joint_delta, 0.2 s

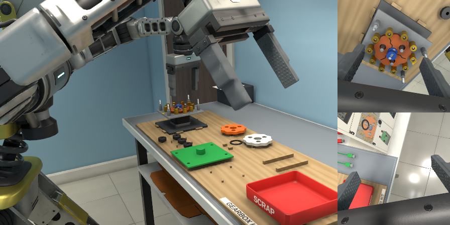R joints 126 70 -96 88 -110 102 -123, 470 -513 289, 37 -41 -83, -74 -67 0, 110. L joints 112 41 -103 95 106 -96 -3, 454 203 142, -5 9 -100, -82 -57 -1, 86. Torso joints 302. Base. Camera 328 -906 378, 6 96 -27, 99 -9 -8

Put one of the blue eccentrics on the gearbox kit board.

R499500500499500499500500 L501585502571492534590500 B500500500
